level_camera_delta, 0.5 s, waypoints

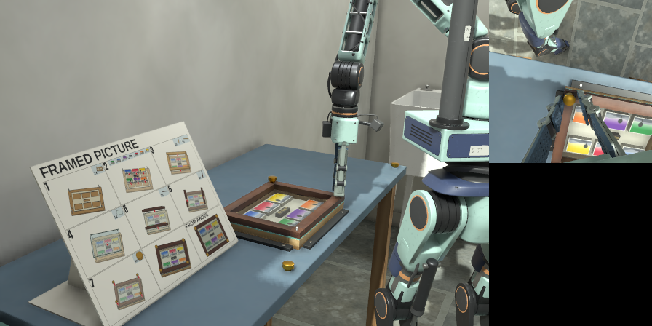R 249 449 1299, -1 100 -1, -6 -1 -100, 32. Base. Camera 516, 1 29 96, 100 -2 0

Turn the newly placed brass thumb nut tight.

R500500500500475500480 B500500500
